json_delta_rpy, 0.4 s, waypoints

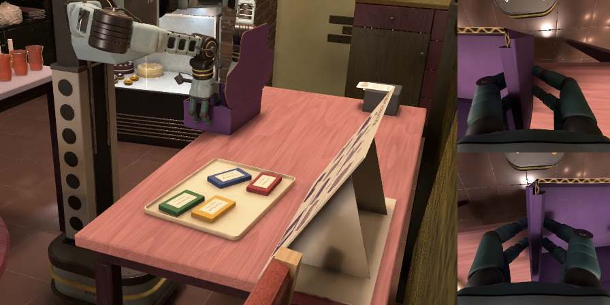R 387 -115 815, 1 14 -99, 6 99 14, 16, tips 18 -13 129, 19 19 128, -19 19 128, -19 -14 129. L 400 115 803, -1 -13 -99, 6 99 -13, 3, tips 19 2 127, 19 -17 128, -19 -17 128, -19 2 127. Base. Camera 1004 -1539 1366, -33 86 -39, 93 37 3

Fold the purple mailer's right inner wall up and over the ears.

{"right": {"position": {"x": -0.2, "y": -0.6, "z": -5.0}, "rotation": {"roll": -0.5, "pitch": 0.2, "yaw": 0.0}, "grip": 0.02, "thumb": {"thumb_x": 0.0, "thumb_y": 23.1, "thumb_z": -12.9}, "index": {"index_x": 0.0, "index_y": -32.9, "index_z": -17.9}, "middle": {"middle_x": 0.0, "middle_y": -32.8, "middle_z": -17.4}, "ring": {"ring_x": 0.0, "ring_y": 35.6, "ring_z": -24.6}}, "left": {"position": {"x": 0.3, "y": -2.4, "z": 1.6}, "rotation": {"roll": -0.2, "pitch": 0.0, "yaw": 0.0}, "grip": 0.00, "thumb": {"thumb_x": 0.0, "thumb_y": -16.2, "thumb_z": -9.3}, "index": {"index_x": 0.0, "index_y": 29.5, "index_z": -18.0}, "middle": {"middle_x": 0.0, "middle_y": 29.5, "middle_z": -18.0}, "ring": {"ring_x": 0.0, "ring_y": -26.1, "ring_z": -19.0}}, "base": {"forward": 0.0, "left": -0.2, "turn_left": 0.0}}
